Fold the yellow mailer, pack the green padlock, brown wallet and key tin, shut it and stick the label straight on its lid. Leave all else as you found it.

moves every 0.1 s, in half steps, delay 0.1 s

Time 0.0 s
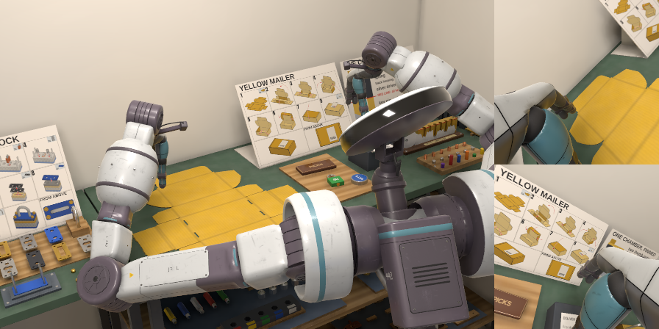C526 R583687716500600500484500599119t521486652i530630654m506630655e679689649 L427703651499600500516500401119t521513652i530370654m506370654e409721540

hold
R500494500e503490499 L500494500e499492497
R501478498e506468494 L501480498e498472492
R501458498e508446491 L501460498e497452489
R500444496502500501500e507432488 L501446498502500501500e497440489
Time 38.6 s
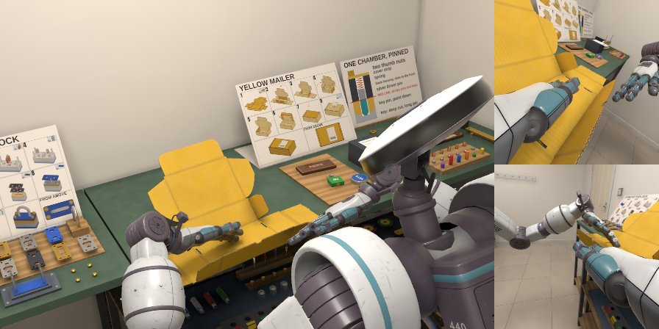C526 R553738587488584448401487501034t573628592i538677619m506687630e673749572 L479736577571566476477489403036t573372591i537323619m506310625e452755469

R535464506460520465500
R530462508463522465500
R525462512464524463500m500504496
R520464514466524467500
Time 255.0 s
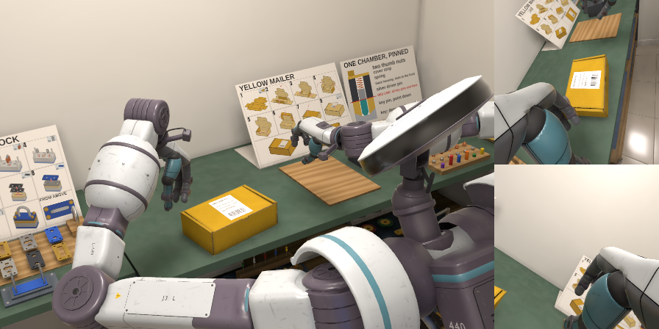C526 R532695656469581550458441569024t521528654i522588655m509555593e676656607 L446690584492596473473472408060t521482653i530402655m506402654e418687482

hold
hold
hold
hold
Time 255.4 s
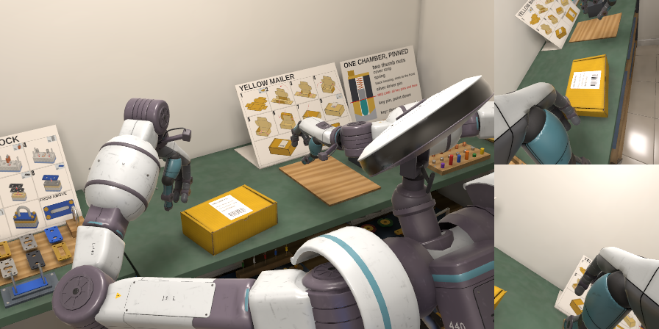C526 R532695657469581550458441569024t521528654i522588655m509555593e676656607 L446690584492596473473472408060t521482653i530402655m506402654e418687482

done
